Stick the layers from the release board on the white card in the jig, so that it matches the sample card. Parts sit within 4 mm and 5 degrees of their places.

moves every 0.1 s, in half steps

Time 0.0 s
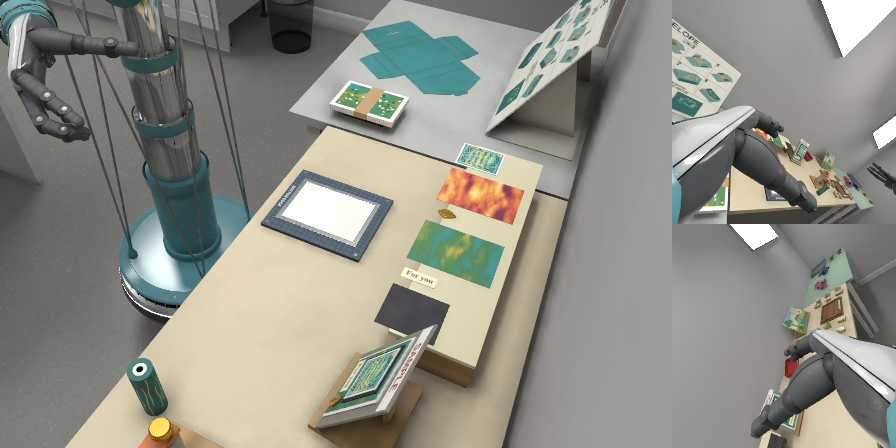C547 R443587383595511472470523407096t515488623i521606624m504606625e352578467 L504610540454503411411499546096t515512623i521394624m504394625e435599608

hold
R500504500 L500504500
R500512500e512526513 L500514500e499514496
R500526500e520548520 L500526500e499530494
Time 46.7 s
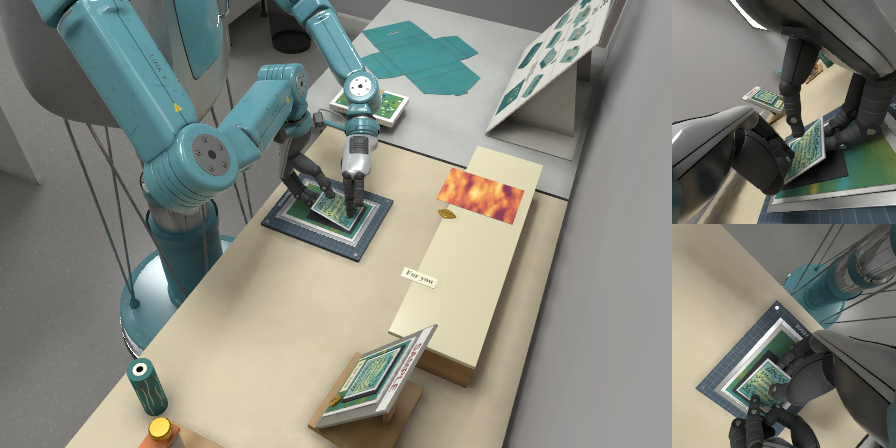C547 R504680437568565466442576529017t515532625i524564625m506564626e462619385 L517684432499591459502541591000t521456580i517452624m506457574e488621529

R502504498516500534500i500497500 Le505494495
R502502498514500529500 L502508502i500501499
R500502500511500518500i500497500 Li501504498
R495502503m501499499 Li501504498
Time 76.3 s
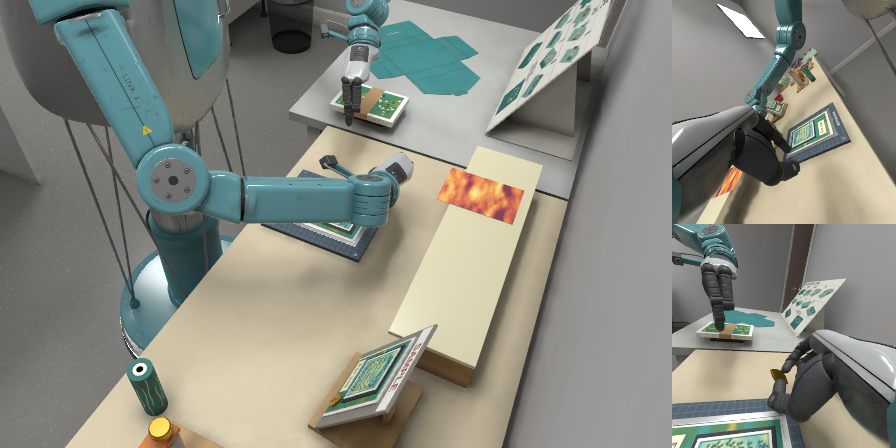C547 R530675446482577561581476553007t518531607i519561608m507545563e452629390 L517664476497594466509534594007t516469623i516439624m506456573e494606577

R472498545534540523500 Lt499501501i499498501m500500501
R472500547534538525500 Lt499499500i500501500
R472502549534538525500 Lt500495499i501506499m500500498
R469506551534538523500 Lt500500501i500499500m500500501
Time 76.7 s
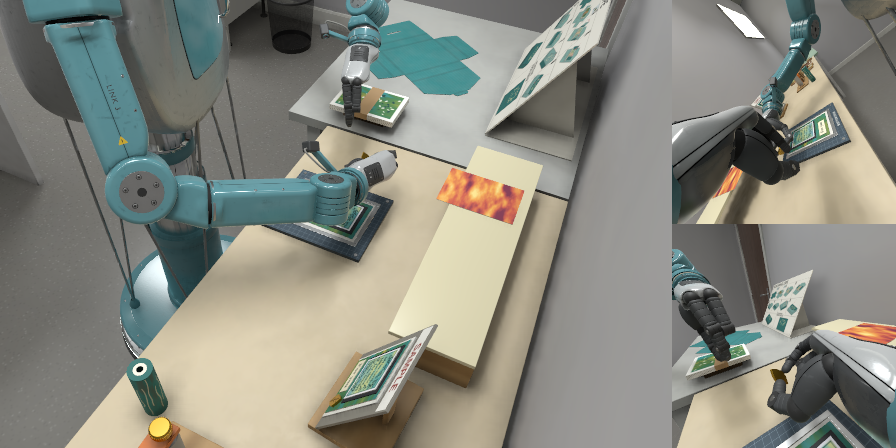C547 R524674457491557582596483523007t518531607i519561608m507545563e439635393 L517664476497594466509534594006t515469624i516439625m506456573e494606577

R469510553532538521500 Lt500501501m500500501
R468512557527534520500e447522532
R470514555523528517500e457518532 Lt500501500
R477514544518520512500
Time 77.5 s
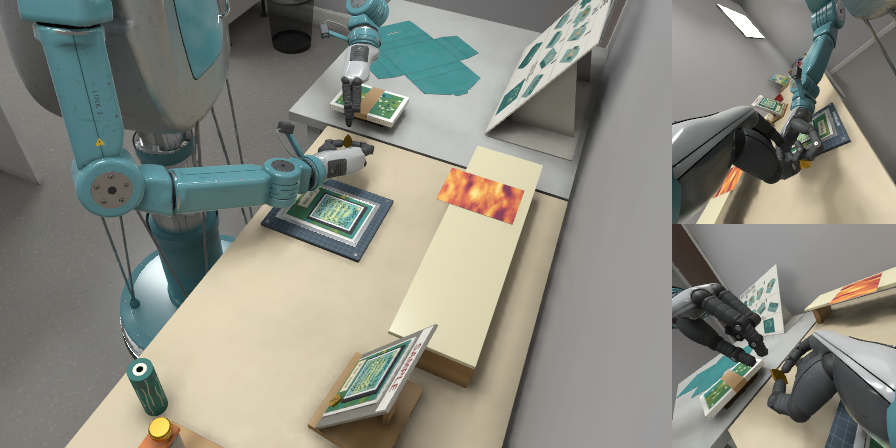C547 R517677473510534594599500490007t518531607i519561608m507545563e425641404 L517664476497594466509534594008t515470624i515437625m506456574e494606577

hold
hold
L499510496
L499518494
L500526490
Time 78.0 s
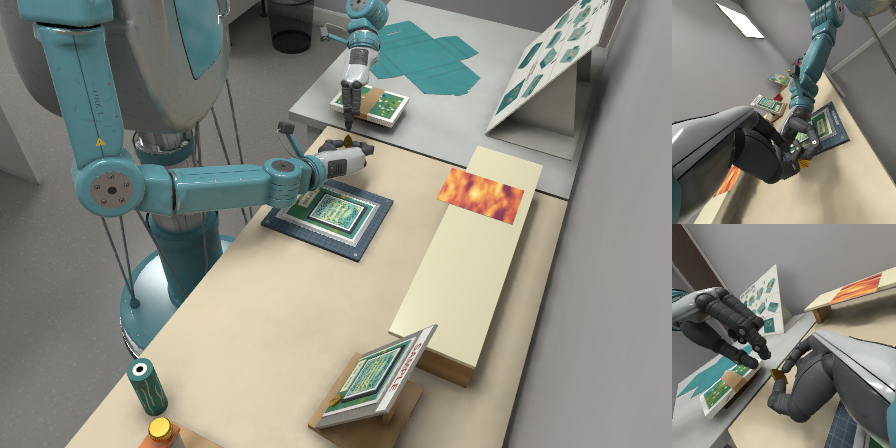C547 R517677473510534594599500490007t518531607i519561608m507545563e425641404 L517665476497594466509534594008t515470624i515437625m506456574e494608576

L498530489
L498530489
L500522492
L499512494
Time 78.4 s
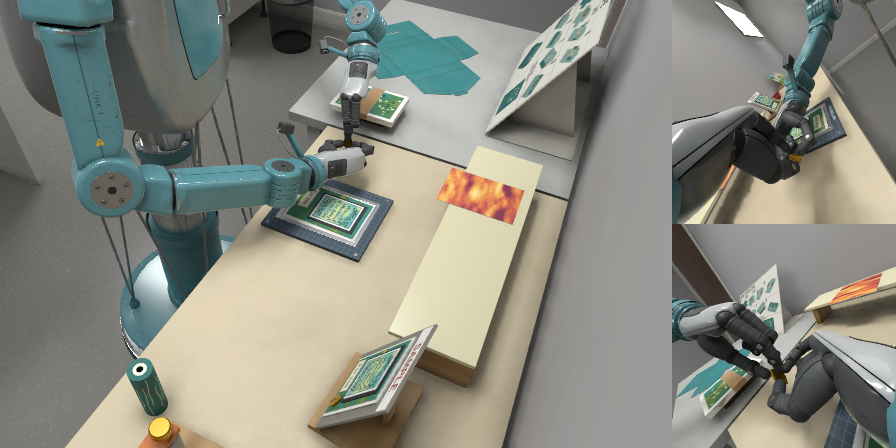C547 R517677473510534594599500490007t518531607i519561608m507545563e425641404 L516671474496594466509534594008t515470624i515437625m506456574e493611572

hold
hold
Lt500497500i500502500
Lt500494500i500504500
hold
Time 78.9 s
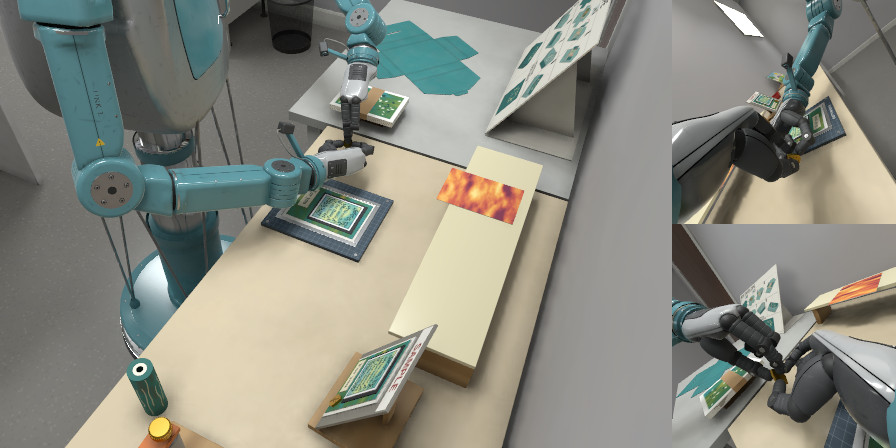C547 R517677473510534594599500490007t518531607i519561608m507545563e425641404 L516672473497594466509534594003t515466625i515439625m506456574e493612572

Lt500495500i500504500
Lt500495500i500504500
Lt500495500i500504500
Lt500495500i501505500
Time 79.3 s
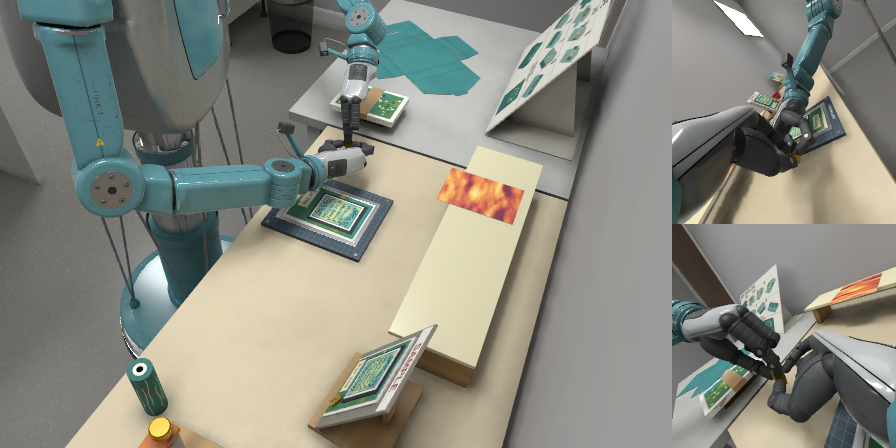C547 R517677473510534594599500490007t518531607i519561608m507545563e425641404 L516672473497594466509534594000t515461625i516444626m506456574e493612572

Lt500500499i501505500
Lt500497499i500502499
Lt501493498i501505498m500500498
Lt501489497i501506497m500500497
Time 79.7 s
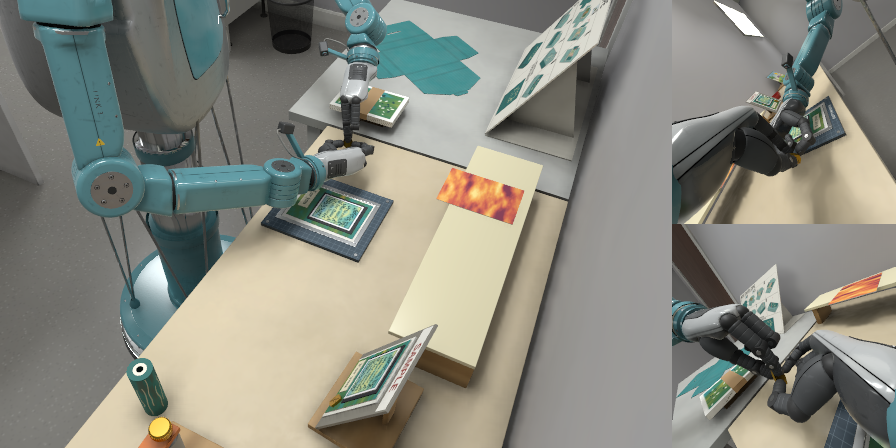C547 R517677473510534594599500490007t518531607i519561608m507545563e425641404 L516672473497594466509534594000t515460625i516445625m506456573e493612572

Lm500500497
Li501507497m500500497
Lm500500497
Lm500500497
L500500500m500500497
Rt500501499i500497498
Rt501500500i500499500 Lm500500497
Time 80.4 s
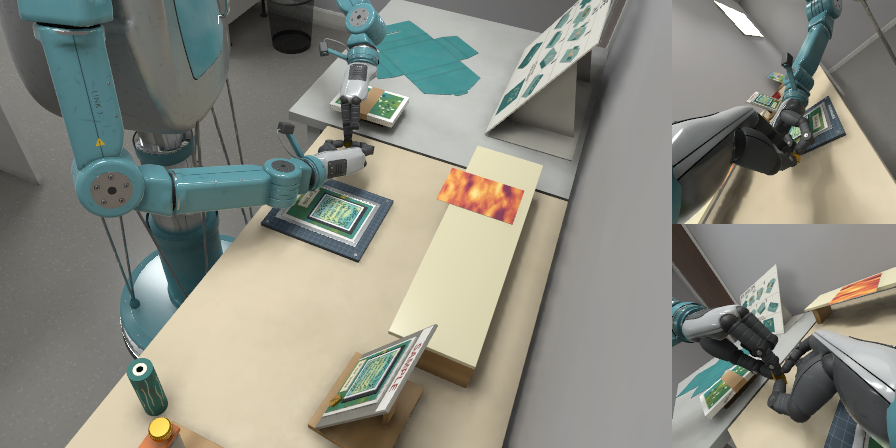C547 R517677473510534594599500490007t518531607i518561608m507545563e425641404 L516672473497594466509534594000t515459624i516445625m506456568e493612572

Rt500499500i500501500
Rt500498500i500502500
Rt499497500i500503500 Lm500500497
Rt500496500i500504500
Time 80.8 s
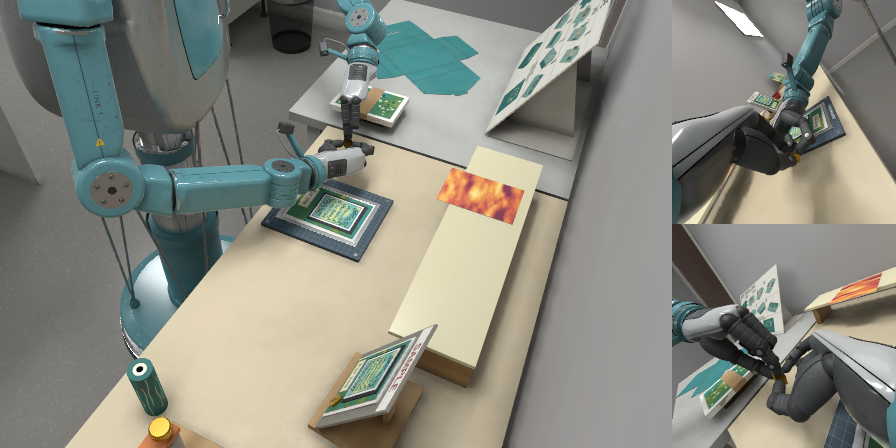C547 R517677473510534594599500490008t518530607i518561608m507545563e425641404 L516672473497594466509534594000t515459624i516445625m506456566e493612572

Rt499494500i499508500m500499504
Rt499496500m500499507
Rm500498507
Rm500500506
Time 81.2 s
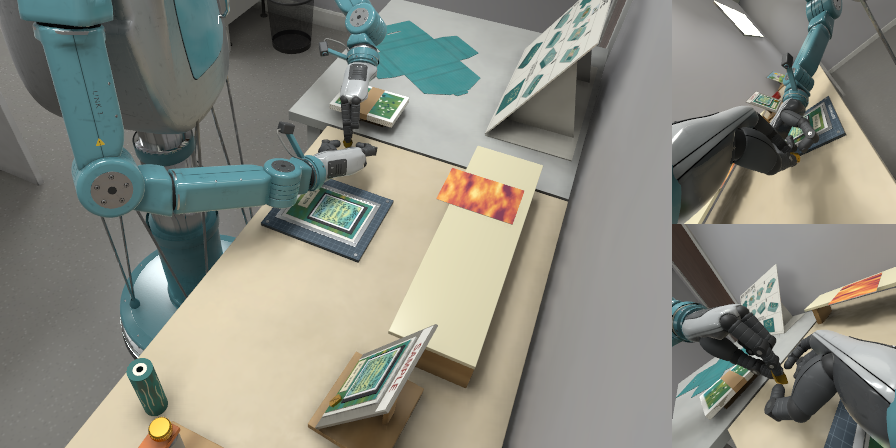C547 R517677473510534594599500490017t517525607i517570608m507543569e425641404 L516672473497594466509534594000t515459624i516445625m507456563e493612572

R499498494m500500504
R497494483m500501503
R496488469498500500500
R494482452494500501500
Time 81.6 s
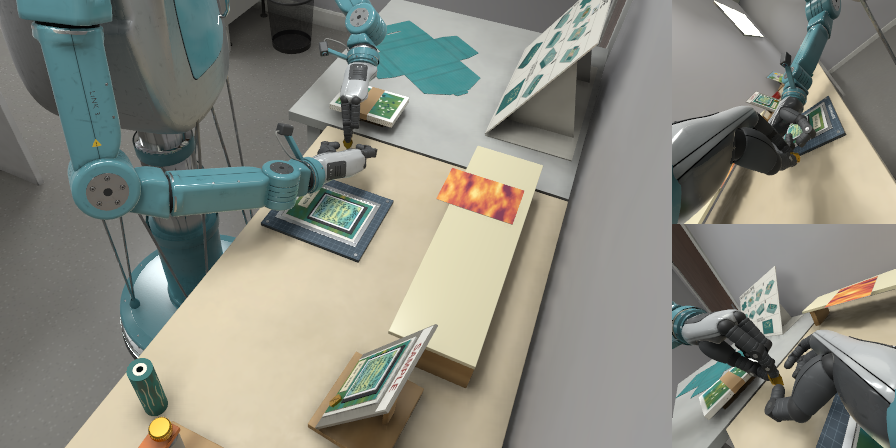C547 R516676469510534593599500490018t517524607i517570608m507544573e424640401 L516672473497594466509534594000t515459624i516445625m507456563e493612572

R491480445485498501500m500500501
R485482452475496501500
R483482462469496500500 L500500500502500500500
R483484472467496501500 L500502500506500499500
